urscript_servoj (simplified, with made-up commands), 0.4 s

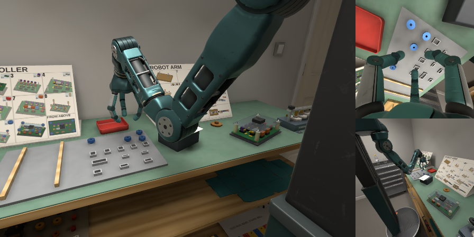R joints -23 27 111 -16 -100 -163, 506 152 111, 0 0 -100, -100 3 0, 51, tips 0 -34 153, 29 17 153, -29 17 153. Torso joints 676. Base. Camera -170 290 365, 83 -43 -36, -45 -89 3
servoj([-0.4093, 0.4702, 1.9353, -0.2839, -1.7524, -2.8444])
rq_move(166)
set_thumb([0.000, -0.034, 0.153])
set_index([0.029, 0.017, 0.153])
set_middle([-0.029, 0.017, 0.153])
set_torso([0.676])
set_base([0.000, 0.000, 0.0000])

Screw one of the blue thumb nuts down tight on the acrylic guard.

servoj([-0.4264, 0.4012, 1.8364, -0.3713, -1.6197, -2.6830])
rq_move(195)
set_thumb([0.000, -0.025, 0.153])
set_index([0.022, 0.013, 0.153])
set_middle([-0.022, 0.013, 0.153])
set_base([0.000, 0.000, -0.0003])
